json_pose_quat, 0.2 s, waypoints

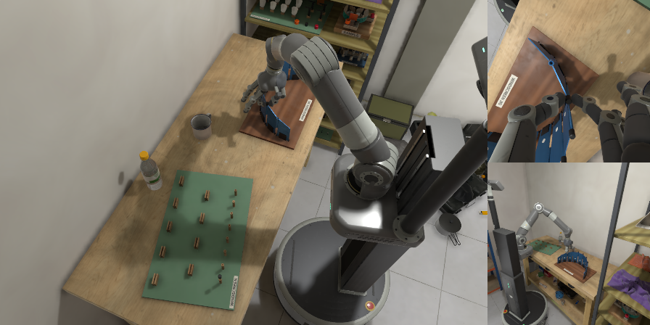R 431 -384 162, 9 2 -100, 95 31 9, 9, tips 0 -18 176, 30 95 176, 0 14 178, -30 95 176. Base. Camera 361 697 1338, 9 -55 -83, -99 -15 0
{"arm": {"position": [0.431, -0.384, 0.162], "rotation": [0.028, 0.586, 0.809, 0.036], "gripper": 0.009, "thumb": [0.000, -0.018, 0.176], "index": [0.030, 0.095, 0.176], "middle": [0.000, 0.014, 0.178], "ring": [-0.030, 0.095, 0.176]}, "base": [0.000, 0.000, 0.000]}

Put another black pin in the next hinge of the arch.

{"arm": {"position": [0.431, -0.385, 0.166], "rotation": [0.026, 0.591, 0.806, 0.032], "gripper": 0.026, "thumb": [0.000, -0.026, 0.176], "index": [0.030, 0.115, 0.165], "middle": [0.000, 0.023, 0.178], "ring": [-0.030, 0.113, 0.167]}, "base": [0.001, 0.000, 0.000]}
